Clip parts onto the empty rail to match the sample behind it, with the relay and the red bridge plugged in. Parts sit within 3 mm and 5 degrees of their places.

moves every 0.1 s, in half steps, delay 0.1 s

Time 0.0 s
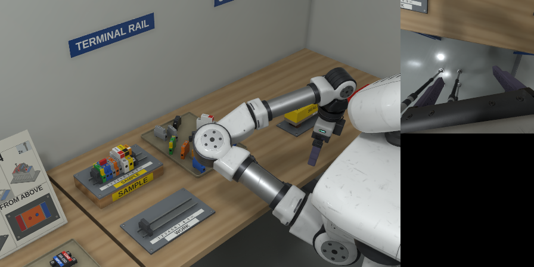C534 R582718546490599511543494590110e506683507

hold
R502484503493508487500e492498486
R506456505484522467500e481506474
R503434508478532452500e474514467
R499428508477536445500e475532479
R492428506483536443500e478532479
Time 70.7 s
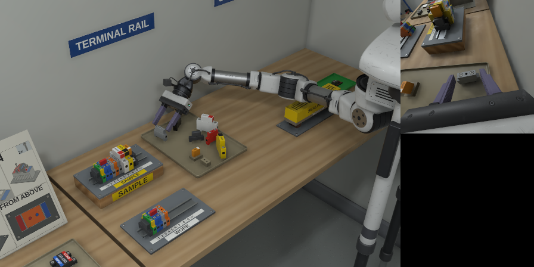C534 R464763645449560439423500564055e582734665

hold
R500500500
R500500500500502500460
R500500500500502500460
R500500500500500500460
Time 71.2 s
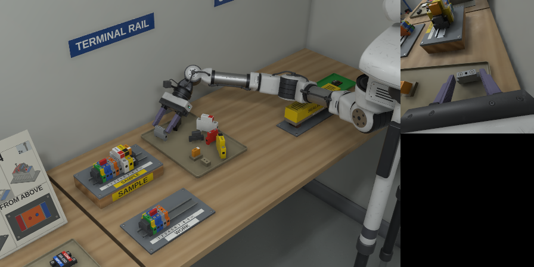C534 R464764644448560439424500564055e582734665

hold
R500498500500500500460
R500498500500500500490
R500500500500500500490
R500500500500500500490
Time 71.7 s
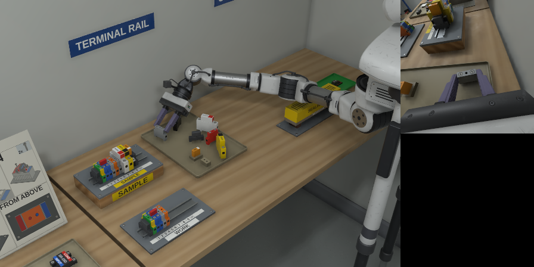C534 R464764644448560439424500565041e583734665

hold
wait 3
R502470496
R502440486
R507426455
R511438423500502500500
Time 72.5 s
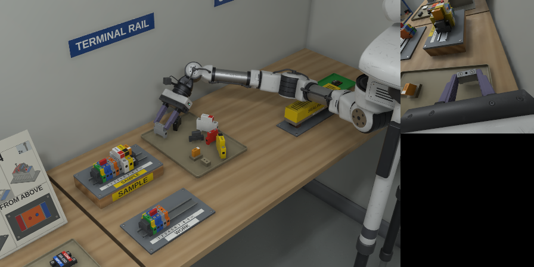C534 R464760644448560439424500565041e583731666

R516460399500504500500
R518476391498504501500
R519488386498504501500
R517496387499504498500
R519500386499504498500
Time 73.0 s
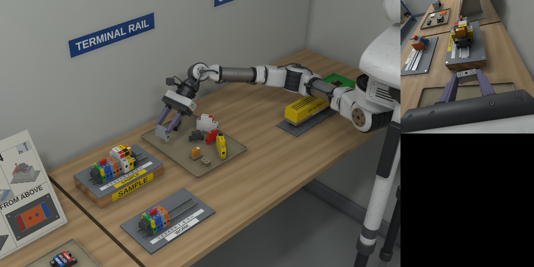C534 R468749620446560441426500567041e587727669

R519502386500504500500
R519504386498504501500
R517502387498504501500
R517502387500504500500
R518502388500506500500
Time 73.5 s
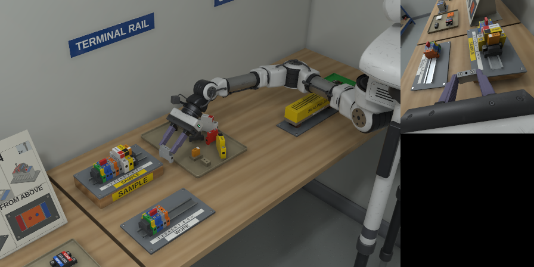C534 R472749594444560442428500570041e583722668

R520504387
R519504386500504500500
R514506386500504500500
R510512387500506500500
R502522390
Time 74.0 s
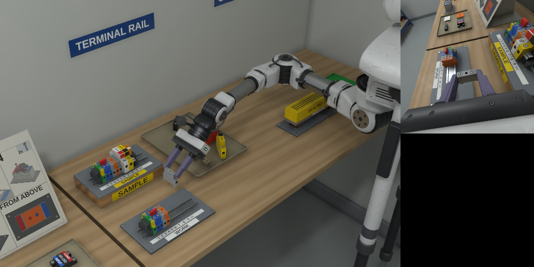C534 R477750562442560445431500572041e572713659

R495530397499504498500
R485538422
R480538448
R484526477
hold
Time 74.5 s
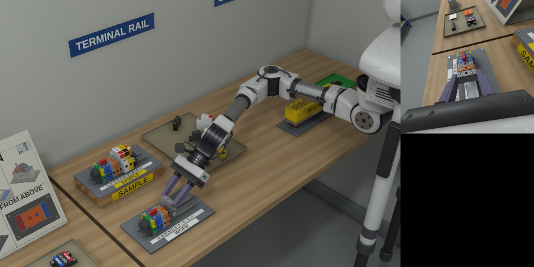C534 R475758540441560446433501574041e560718645

R500500500
hold
hold
R497506500
R495512496
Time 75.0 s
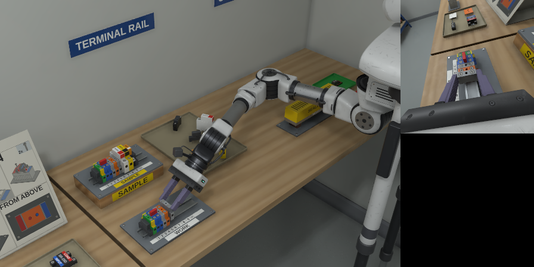C534 R474759538441560446433501574041e559719644

R495518496
R498520497
R500526500
R500532500
R500536500502500499500
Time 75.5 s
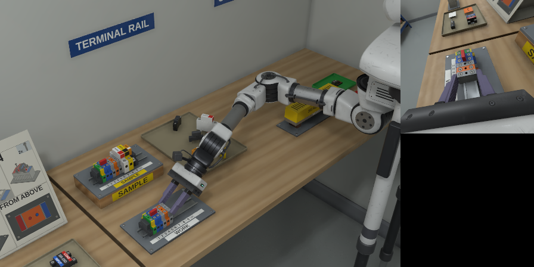C534 R473762538440558446433500574041e559721644

hold
R500524500
R500512500
R500502500
R500492500
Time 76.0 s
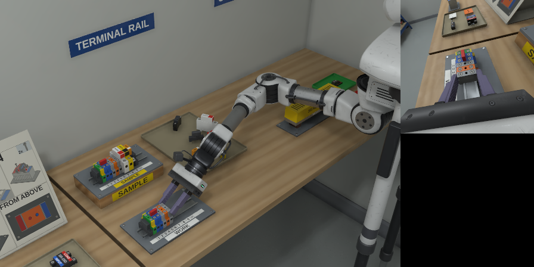C534 R473762538439558445433500574041e559723644

R500490500
hold
hold
R500494500498500501514
R500498500
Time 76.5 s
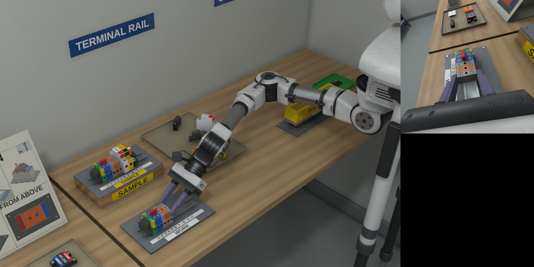C534 R473762538441560446433500574041e558721643

R500500500
hold
hold
hold
hold
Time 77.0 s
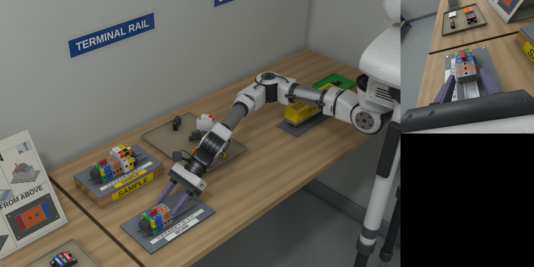C534 R473762538440559446433500574055e559722644

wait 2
R514476522
R527454547502500499503e532462544
R538446586502496499500e557450572
R541460611502490499500
R539474630499486498500
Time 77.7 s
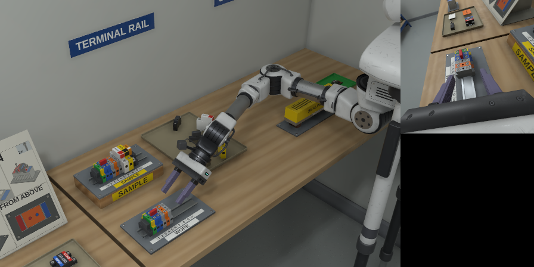C534 R478755546441560446432500574058e564716651

R537484634499484498500
R537488636502482499500
R538490635502482499500
R537490636502482499500e587556546
R537492636499482498500
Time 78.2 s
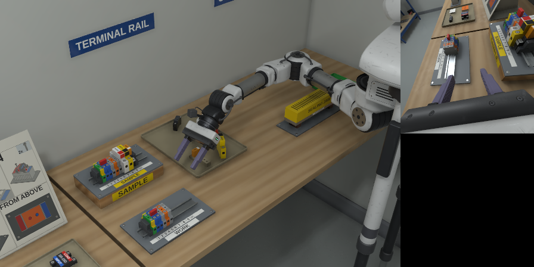C534 R487750580449561439423500564058e588716671

R537492636500482500500
R537490636502482499500
R537490636502482499500
R537490636502482499500
R535492637502482499500
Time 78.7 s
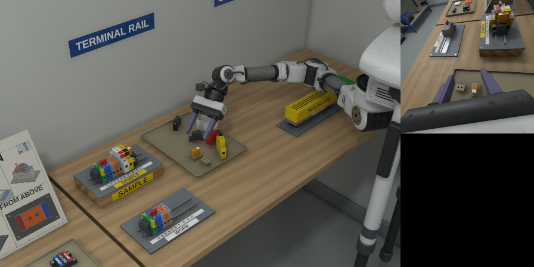C534 R496748614459562433415499552058e606727678

R537490636502482499500
R534492633502484499500
R532496627502488499500
R524506598
R516516567
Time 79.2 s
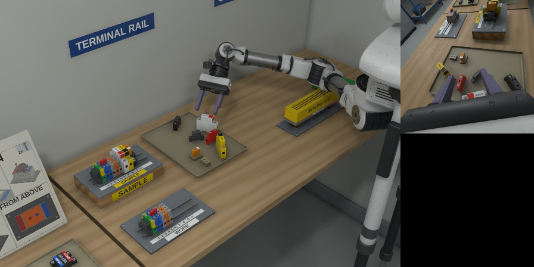C534 R505746648468563429408499540058e611727679

R506516533500498500500
R502508513
hold
hold
R496522495
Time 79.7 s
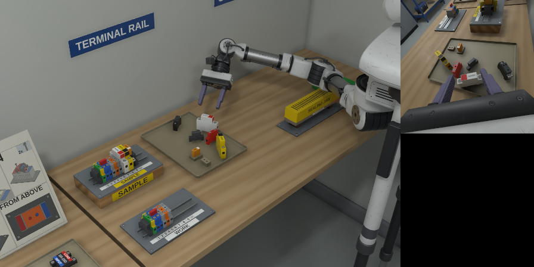C534 R507748657469562428408499539058e611728679

R496546491
R495554489
R496544491
R497530492
R499520496
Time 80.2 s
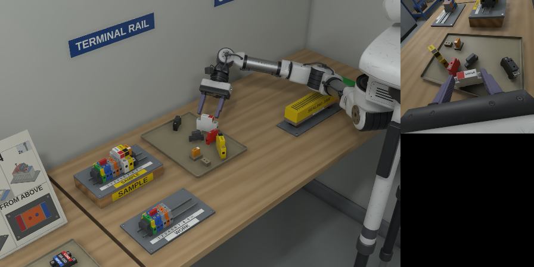C534 R506758655469562428408499539058e611733678

hold
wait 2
R500500500500500500460
R500500500500500500460
R500500500500500500460
hold
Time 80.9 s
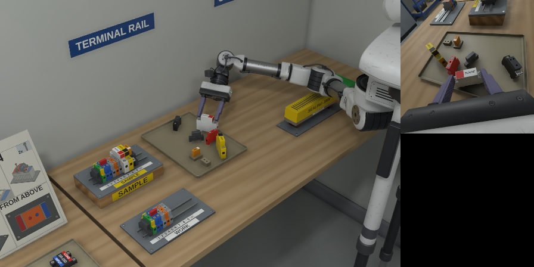C534 R506759654469562428408499539058e612734678

R500500500500500500460
R500500500500500500490
R500500500500500500490
R500500500500500500490
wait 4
R499470498
R497440492
R490418463500502500500
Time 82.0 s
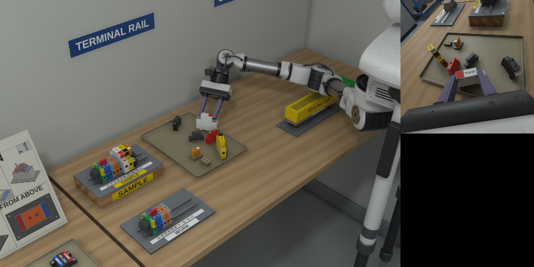C534 R506756654469563428408499539044e612733678

R483422428500506500500
R474442398500510500500
R470466383500514500500e493480500
R469488375497516500500e486486498
R470500373498516501500e483484497
